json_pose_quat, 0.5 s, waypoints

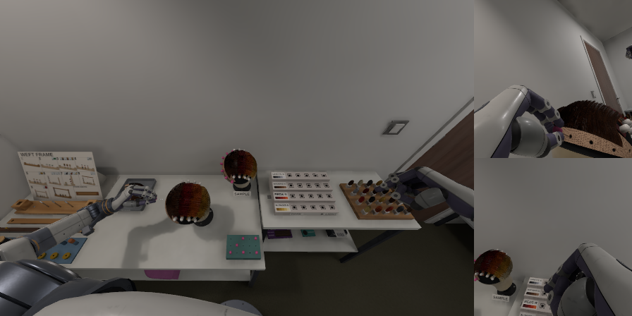R 439 -284 521, 18 62 -76, 96 5 27, 0, tips 21 44 81, 18 48 125, 6 44 75, -10 40 66, -22 39 59. L 388 435 290, 35 -83 -43, -49 22 -84, 3, tips 15 -38 125, 24 -56 126, 6 -56 125, -10 -43 56, -22 -42 51. Base. Head 13 44. Camera 130 19 858, 70 17 -70, 23 -97 0
{"right": {"position": [0.439, -0.284, 0.521], "rotation": [0.146, -0.615, -0.708, -0.314], "gripper": 0.000, "thumb": [0.021, 0.044, 0.081], "index": [0.018, 0.048, 0.125], "middle": [0.006, 0.044, 0.075], "ring": [-0.010, 0.040, 0.066], "little": [-0.022, 0.039, 0.059]}, "left": {"position": [0.388, 0.435, 0.290], "rotation": [0.006, -0.318, 0.782, -0.536], "gripper": 0.003, "thumb": [0.015, -0.038, 0.125], "index": [0.024, -0.056, 0.126], "middle": [0.006, -0.056, 0.125], "ring": [-0.010, -0.043, 0.056], "little": [-0.022, -0.042, 0.051]}, "base": [0.000, 0.000, 0.000], "head": [0.233, 0.769]}

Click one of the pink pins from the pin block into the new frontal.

{"right": {"position": [0.440, -0.284, 0.521], "index": [0.017, 0.048, 0.125], "middle": [0.006, 0.043, 0.075]}, "left": {"position": [0.388, 0.429, 0.286], "rotation": [0.011, -0.318, 0.777, -0.544], "gripper": 0.000, "thumb": [0.016, -0.048, 0.122], "index": [0.023, -0.050, 0.124], "middle": [0.006, -0.052, 0.123], "little": [-0.021, -0.041, 0.052]}}
